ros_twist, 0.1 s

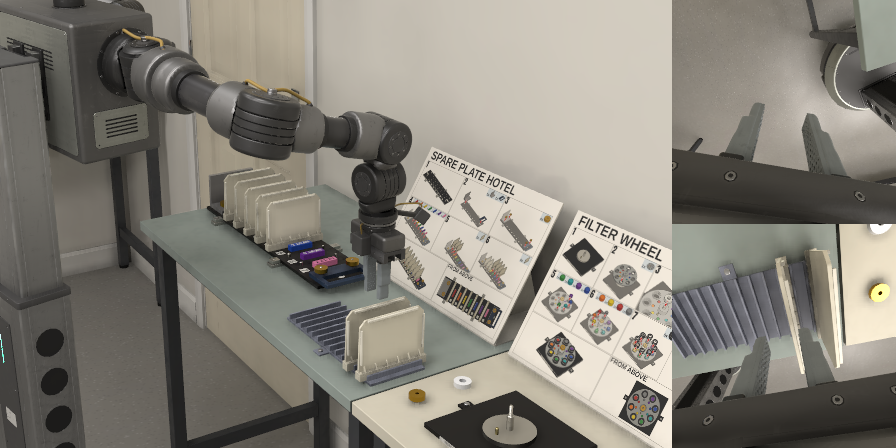R 264 -666 149, 0 1 -100, -18 -98 -1, 30. L 394 390 198, 0 0 -100, -68 -73 0, 40. Base. Camera -912 -1887 947, 62 70 -37, 75 -66 0

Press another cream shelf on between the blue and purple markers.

right_twist: {linear: {x: -0.004, y: -0.016, z: 0.000}, angular: {x: 0.00, y: 0.00, z: 0.00}}
right_gripper: {position: 0.030}
left_twist: {linear: {x: 0.000, y: 0.000, z: 0.000}, angular: {x: 0.00, y: 0.00, z: 0.00}}
left_gripper: {position: 0.040}
cmd_vel: {linear: {x: 0.000, y: 0.000}, angular: {z: 0.00}}
